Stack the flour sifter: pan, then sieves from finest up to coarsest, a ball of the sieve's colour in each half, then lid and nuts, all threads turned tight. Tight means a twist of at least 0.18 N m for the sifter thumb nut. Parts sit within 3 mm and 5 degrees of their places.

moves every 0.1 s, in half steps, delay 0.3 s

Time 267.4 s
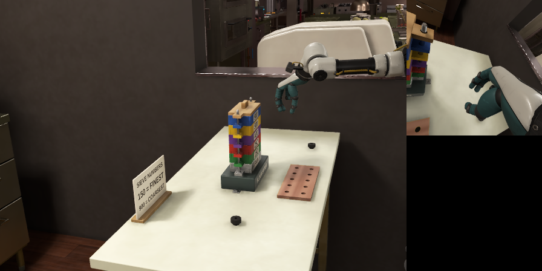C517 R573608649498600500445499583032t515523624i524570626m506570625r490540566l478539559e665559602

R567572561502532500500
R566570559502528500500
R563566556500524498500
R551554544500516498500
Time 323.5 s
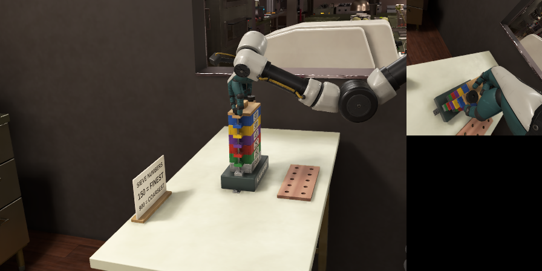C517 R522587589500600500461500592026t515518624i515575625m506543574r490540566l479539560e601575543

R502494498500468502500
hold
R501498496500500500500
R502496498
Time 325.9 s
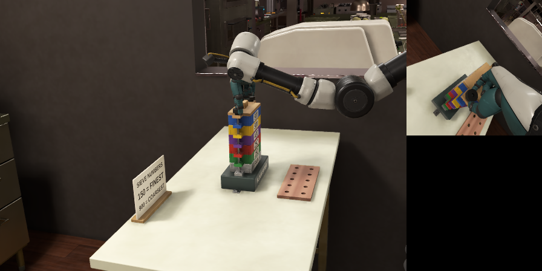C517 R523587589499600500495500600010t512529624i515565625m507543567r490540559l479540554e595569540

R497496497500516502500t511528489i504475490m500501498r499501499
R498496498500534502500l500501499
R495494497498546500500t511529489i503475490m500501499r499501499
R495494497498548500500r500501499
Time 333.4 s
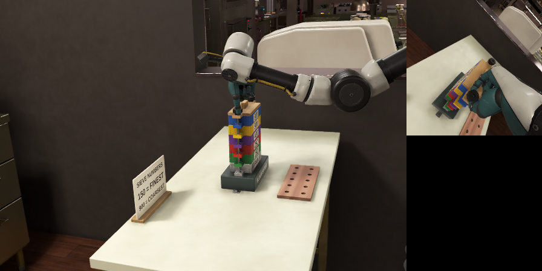C517 R522587589498600500519500598011t508529624i517565625m507545562r490542556l478541551e591565539

hold
Rt513525491i501477491
Rt503507498i499493498
Rt499499500i499501500
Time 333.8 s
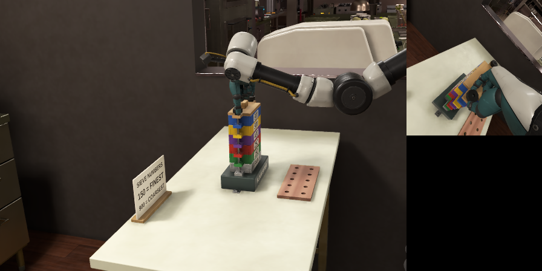C517 R522587589499600500507500600011t512529624i518565625m507545562r490543556l478541551e593566540

Rt500497500i500503500
Rt502494500i500505500m500500501
Rt504489500i499512500m500499505r500499502l501498503
Rt504491500i498510500m500499506r500498506l500498505
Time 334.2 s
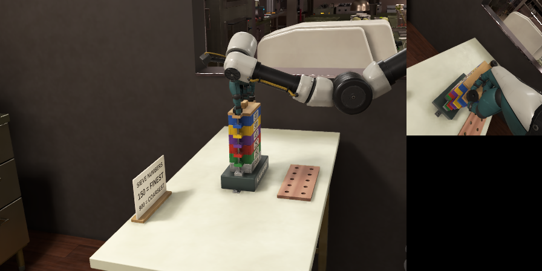C517 R522587589499600500507500600014t510527624i517566625m507545562r490543556l478541551e593566540

Rt503496500i498504500m500500506r500499504l500499504
R503494497m499500506r500497504l500500502
R503488497m499499505r500498504l500500502
R502478498t500501500m500499504
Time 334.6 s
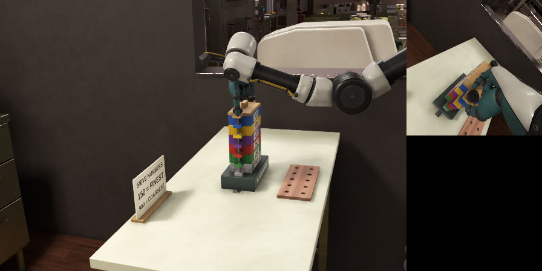C517 R522587589499600500508500600029t514517624i516577625m507544567r490541560l478539555e593566540

R502464498
R502456498500492500500r500501501l501500502
R502468498500456500500r500501501
R502486498502418500500r500501501
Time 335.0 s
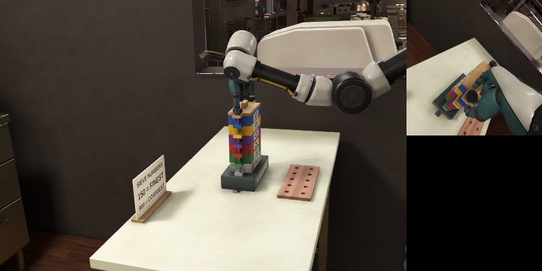C517 R522585589499600500508500600027t515518624i515576625m506543573r490539564l478539557e592565540

R504496499502396500500r500500501l500500501
R504496499502394502500r500500501
R503496497502394502500
R502496498502394502500
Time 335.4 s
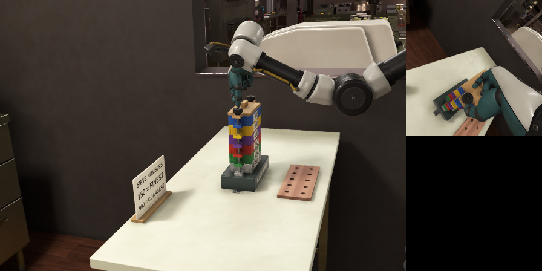C517 R522580589499600500471500596026t515518624i515576625m507543574r490540565l479539559e597572543

R502496498502392500500
R502494502502400500500
R504488518500430500500
R506482538498460500500
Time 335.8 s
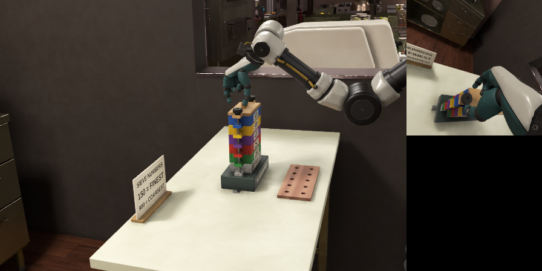C517 R522580589499600501414498551026t515518624i515575625m507543574r490540566l478539559e606577556

R506476556498470500500
R506472562500466500500
R506470564500462500500
R507474562500462500500
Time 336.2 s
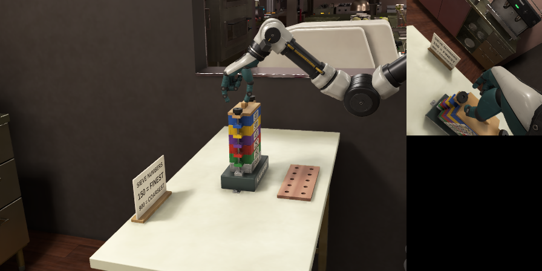C517 R522578594499600500400499509026t515518624i515575625m507543574r490540566l478539559e609571569

R511478559500464500500
R514480556500462500500
R518486555500462500500
R522492554502464500500
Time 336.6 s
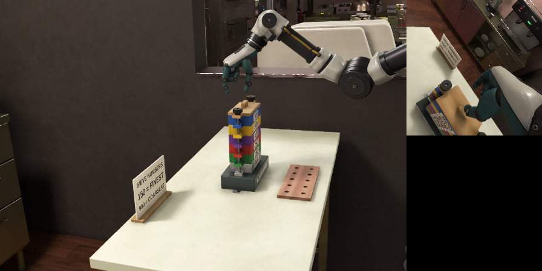C517 R523574607499600500402499483026t515518624i515575625m507543574r490540566l478539559e608560579

R528502551502466500500
R535512546500466500500
R544526540500466500500
R546536531502468500500
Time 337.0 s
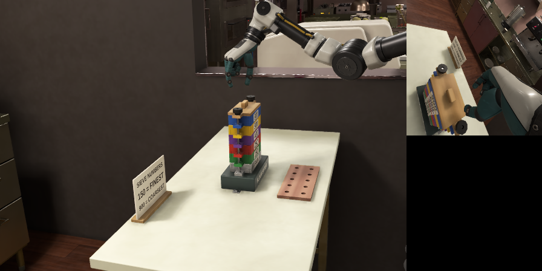C517 R527572619500600500409500458026t515518624i515575625m507543574r490540566l478539559e606547584

R537542519502476500500
R524540507502486500500
R514538499
R509532494500498500500
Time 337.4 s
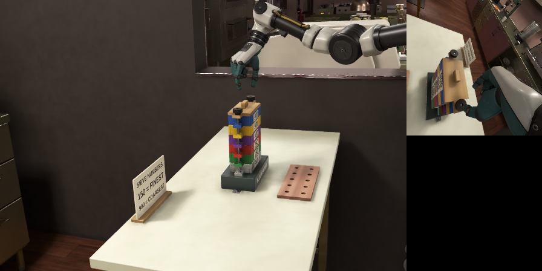C517 R534578627500600500421500439026t515518624i515575625m507543574r490540566l478539559e605539587

R505516495
hold
hold
R505496493
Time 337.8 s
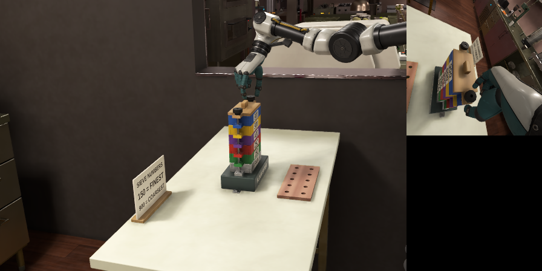C517 R536586628500600500424500435026t515518624i515575625m507543574r490540566l478539559e605539587

hold
Ri500499500
Rt500504500i500495500
hold
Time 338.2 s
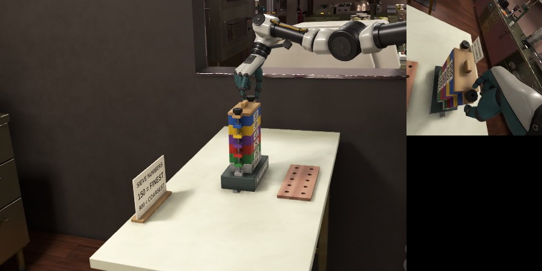C517 R536587628500600500424500435026t515518624i515575625m507543574r490540566l478539559e605539587

R507496492t500504500i500495500
Rt500504500i500495500
R505496497502510500500i500495500
R505496497500524500500t500504500i500495500
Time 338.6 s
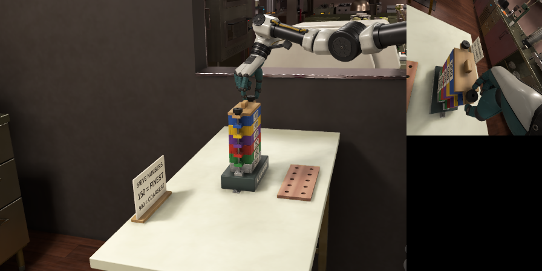C517 R536587628500600500424500435021t515521624i515571625m507543574r490540566l478539559e605540587

R505496495500534500500t500504500i500495500
R505496495500538500500t500504500i500499500
R503496497500546500500t500501500i500497499
R503498497500560502500t501509498i501488497m500500499r500500498l500500499
